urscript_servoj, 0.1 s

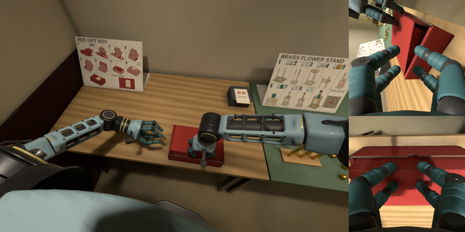R joints 85 12 -116 99 76 -63 -9, 385 7 881, 7 2 -100, -20 98 0, 30, tips 18 -23 131, 19 23 131, -19 22 131, -19 -23 131. L joints -6 55 -24 92 132 -57 -86, 389 199 889, 19 -92 -34, -41 24 -88, 20, tips 19 19 131, 19 -18 131, -19 -18 131, -19 18 131. Torso joints 784. Base. Head 20 54. Camera 121 27 1474, 55 20 -81, 34 -94 0
servoj([1.4877, 0.2173, -2.0241, 1.7334, 1.3214, -1.1061, -0.1587]) # right
rq_move(187) # right
set_thumb([0.018, -0.023, 0.131]) # right
set_index([0.019, 0.023, 0.131]) # right
set_middle([-0.019, 0.022, 0.131]) # right
set_ring([-0.019, -0.023, 0.131]) # right
servoj([-0.0985, 0.9682, -0.4211, 1.6015, 2.2985, -0.9959, -1.4950]) # left
rq_move(208) # left
set_thumb([0.019, 0.019, 0.131]) # left
set_index([0.019, -0.018, 0.131]) # left
set_middle([-0.019, -0.018, 0.131]) # left
set_ring([-0.019, 0.018, 0.131]) # left
set_torso([0.784])
set_base([0.000, 0.000, 0.0000])
set_head([0.3492, 0.9492])

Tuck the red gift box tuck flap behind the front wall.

servoj([1.4518, 0.2044, -2.0483, 1.7122, 1.2865, -1.0833, -0.1468]) # right
set_thumb([0.019, -0.023, 0.131]) # right
set_index([0.019, 0.023, 0.132]) # right
set_middle([-0.019, 0.022, 0.130]) # right
servoj([-0.1015, 0.9708, -0.4172, 1.6027, 2.3024, -0.9997, -1.4970]) # left
rq_move(205) # left
set_index([0.019, -0.020, 0.131]) # left
set_ring([-0.019, 0.019, 0.131]) # left
set_base([0.000, 0.000, -0.0001])
